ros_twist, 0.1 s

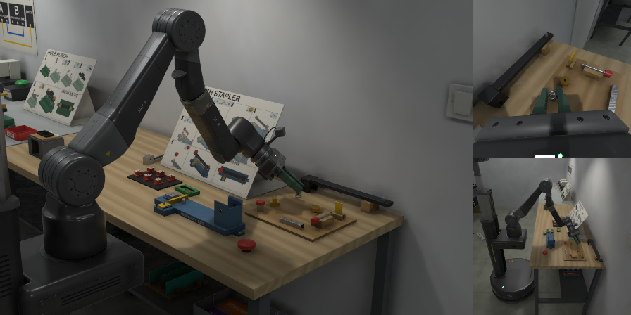R 663 -175 66, 45 -63 -64, -82 -58 0, 17. Base. Camera -596 -1212 668, 67 68 -30, 72 -70 2

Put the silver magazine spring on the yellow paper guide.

twist: {linear: {x: -0.167, y: 0.139, z: 0.045}, angular: {x: -0.02, y: -0.01, z: -0.11}}
gripper: {position: 0.010}
cmd_vel: {linear: {x: 0.000, y: 0.000}, angular: {z: 0.00}}
